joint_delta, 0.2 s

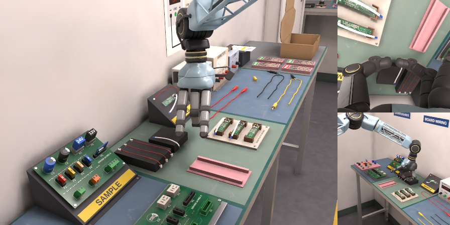R joints -15 69 -49 70 -123 -75 31, 850 -91 68, -12 19 -98, -32 92 22, 7, tips 0 -16 158, 30 123 158, 0 14 160, -30 124 157. Torso joints 580. Camera 477 637 507, 49 -75 -44, -85 -52 -5

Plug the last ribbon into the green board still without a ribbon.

R498502506497547498613501t500500500i500502498m500500500r500500500
